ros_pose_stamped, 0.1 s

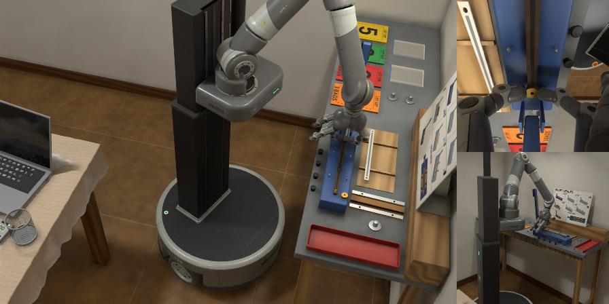R 434 160 71, -7 16 -98, -94 -35 0, 16, tips 0 -22 157, 30 114 165, 0 17 159, -30 115 164. Base. Camera 921 -1196 1495, -40 54 -74, 79 61 2
pose: {position: {x: 0.4337, y: 0.1603, z: 0.0714}, orientation: {x: -0.819, y: 0.567, z: 0.073, w: 0.047}}
gripper: {position: 0.0158}
thumb: {thumb_x: 0.0000, thumb_y: -0.0217, thumb_z: 0.1570}
index: {index_x: 0.0303, index_y: 0.1145, index_z: 0.1653}
middle: {middle_x: 0.0000, middle_y: 0.0174, middle_z: 0.1590}
ring: {ring_x: -0.0303, ring_y: 0.1150, ring_z: 0.1643}
base: {forward: 0.0000, left: 0.0000, turn_left: 0.000}

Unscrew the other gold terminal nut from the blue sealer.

pose: {position: {x: 0.4331, y: 0.1600, z: 0.0713}, orientation: {x: -0.932, y: 0.352, z: 0.082, w: 0.028}}
gripper: {position: 0.0005}
thumb: {thumb_x: 0.0000, thumb_y: -0.0145, thumb_z: 0.1533}
index: {index_x: 0.0303, index_y: 0.1065, index_z: 0.1703}
middle: {middle_x: 0.0000, middle_y: 0.0064, middle_z: 0.1533}
ring: {ring_x: -0.0303, ring_y: 0.1070, ring_z: 0.1693}
